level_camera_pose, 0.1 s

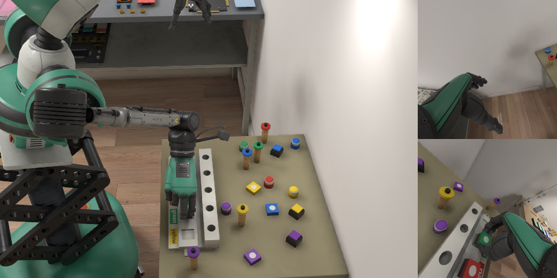R -49 910 743, -7 100 -2, 6 -2 -100, 25, tips 15 26 124, 24 66 125, 7 66 125, -10 43 56, -22 42 51. L -51 672 1258, 0 100 0, -91 0 -42, 96, tips 15 12 123, 21 -106 124, 4 -106 125, -13 -107 122, -28 -104 102. Base. Camera 960, 1 67 74, 100 -1 0
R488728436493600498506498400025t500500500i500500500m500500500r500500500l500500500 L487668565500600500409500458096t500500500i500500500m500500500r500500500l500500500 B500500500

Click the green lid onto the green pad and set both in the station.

R488729436493600498507498400009t502521494i498489497m499488495l501499501 L487668564
